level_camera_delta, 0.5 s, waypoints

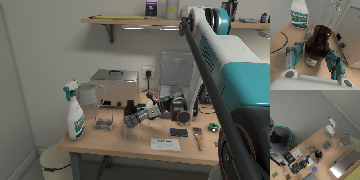R -14 527 856, -90 42 14, 15 0 99, 82. Camera 583, 1 41 91, 100 -2 0

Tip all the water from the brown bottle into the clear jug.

R530486495
